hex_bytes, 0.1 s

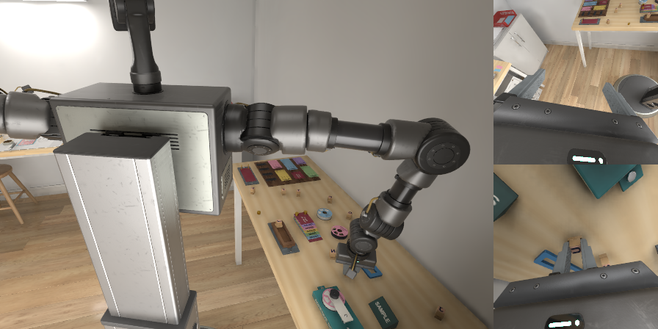R 348 734 647, 7 97 24, -96 0 28, 19. L -682 342 956, 60 61 53, 36 39 -85, 110. Base. Camera 1561, 0 46 89, 100 -1 0

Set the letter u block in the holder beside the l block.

7F58007D5800800800FFF800800800800800800000800800800
